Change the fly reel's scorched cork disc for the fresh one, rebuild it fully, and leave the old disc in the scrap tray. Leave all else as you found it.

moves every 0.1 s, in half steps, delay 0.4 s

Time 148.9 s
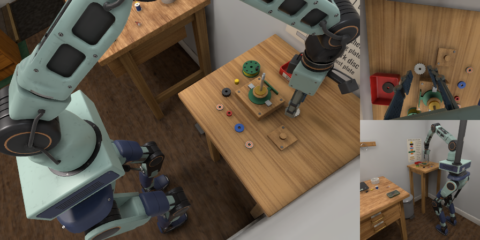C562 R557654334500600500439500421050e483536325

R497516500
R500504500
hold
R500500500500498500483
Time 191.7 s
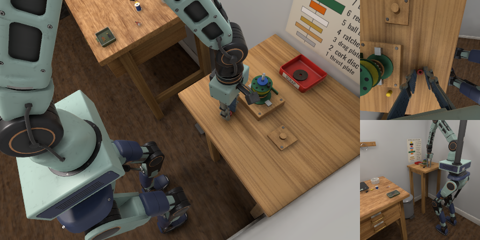C562 R510661336500600500439500421021e464516328

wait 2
R500490500
R500476500
R499454499
R500434500
R500416500
R503406500
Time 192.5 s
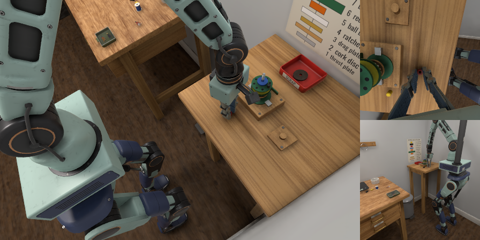C562 R510660336500600500439500421017e463516328

R510402504
R521408510
R542422517
R564438524
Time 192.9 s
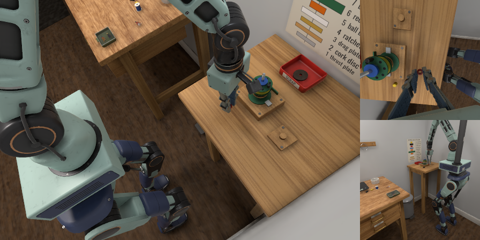C562 R510647336501600500439501421017e455508324

R578460530
R580482533
R568500529
R549512521
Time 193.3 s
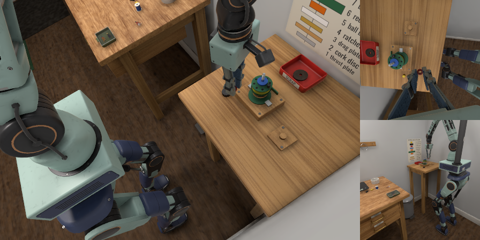C562 R514627338501600500439501421017e447503321

R527518510
R511520503
R503514500
hold
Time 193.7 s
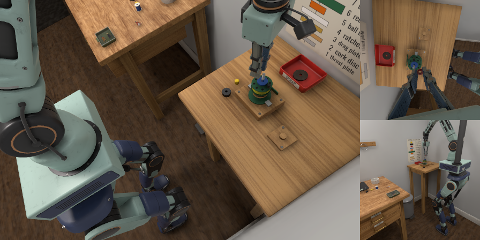C562 R530621345499600500439499421017e455509325

hold
hold
R499504501
R499508504
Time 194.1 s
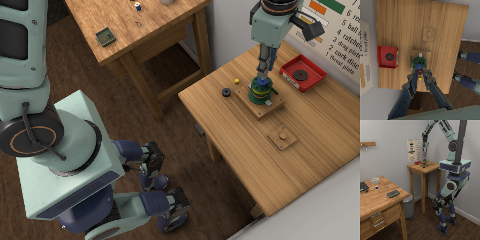C562 R534625346500600500439500421017e459512327

R500512503
R500510500
R500506500
hold
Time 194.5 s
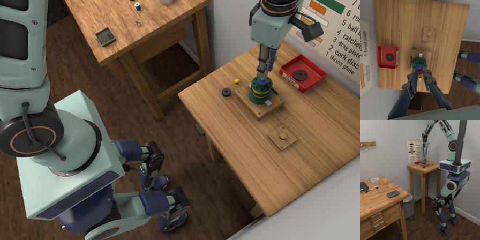C562 R534625346500600500439500421017e459512327

hold
R500506500
R500516500
R500526500
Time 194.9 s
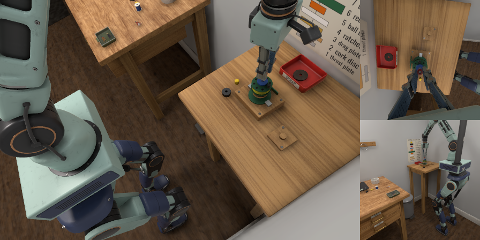C562 R534627346500600500439500421017e460513327

R500532500
R500526500
R500518500
hold
hold
